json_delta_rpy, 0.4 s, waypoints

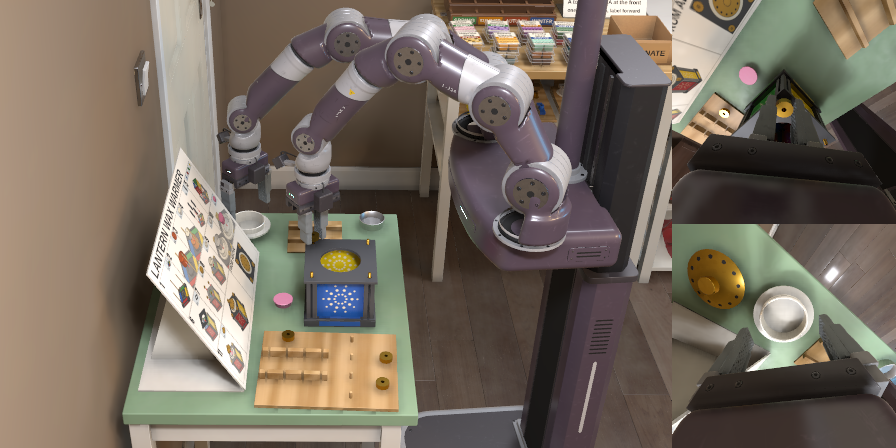R 565 -214 70, 0 0 -100, -74 -67 0, 92. L 436 4 137, -1 0 -100, -86 -51 0, 23. Base. Camera 552 1551 1213, -9 -82 -56, -100 9 1

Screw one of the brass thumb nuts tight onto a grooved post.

{"right": {"position": {"x": 0.0, "y": -0.1, "z": -0.1}}, "left": {"position": {"x": -0.6, "y": 0.6, "z": -3.6}, "rotation": {"roll": 0.0, "pitch": 0.1, "yaw": 0.0}, "grip": 0.17}}
